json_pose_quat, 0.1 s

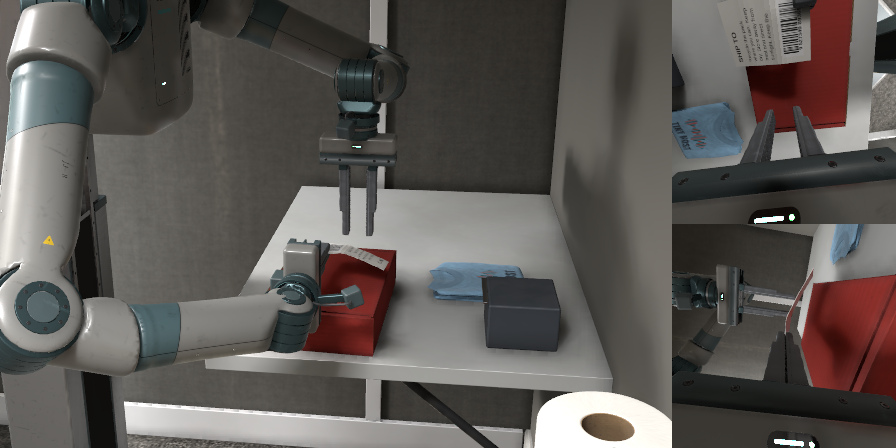R 373 -64 133, 4 100 0, -1 0 -100, 0. L 416 78 127, 0 0 -100, -100 1 0, 30. Base. Camera 576 -1344 634, -13 93 -33, 99 14 0
{"right": {"position": [0.373, -0.064, 0.133], "rotation": [0.707, -0.707, 0.016, -0.011], "gripper": 0.000}, "left": {"position": [0.416, 0.078, 0.127], "rotation": [0.001, 0.705, -0.709, 0.001], "gripper": 0.030}, "base": [0.000, 0.000, 0.000]}

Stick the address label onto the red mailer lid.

{"right": {"position": [0.353, -0.063, 0.131], "rotation": [0.707, -0.707, 0.018, -0.013], "gripper": 0.005}, "left": {"position": [0.417, 0.078, 0.127]}}
